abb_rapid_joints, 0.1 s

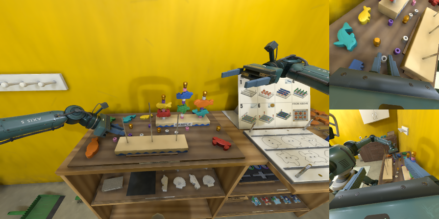R joints 108 55 -101 57 -2 98 -84, 505 -282 299, -13 98 -16, 99 14 1, 110. L joints 97 55 -112 90 -44 41 -61, 546 188 30, 26 -69 -67, -94 -34 0, 17. Torso joints 278. Base. Camera 119 -5 409, 86 -4 -52, -5 -100 0
T_ROB_R: MoveAbsJ [107.6,55.2,-101.4,57.0,-1.8,97.6,-83.7], vmax, fine, tool0;
T_ROB_R: g_MoveTo 110.0;
T_ROB_L: MoveAbsJ [97.3,55.4,-111.9,90.0,-43.6,41.0,-61.2], vmax, fine, tool0;
T_ROB_L: g_MoveTo 17.3;
Set_torso [278.1];
Set_base [0.0,0.0,0.0];

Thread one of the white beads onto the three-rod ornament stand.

T_ROB_L: MoveAbsJ [98.3,55.6,-111.8,90.4,-43.8,41.7,-60.3], vmax, fine, tool0;
T_ROB_L: g_MoveTo 14.3;
Set_base [-0.2,-0.3,0.0];
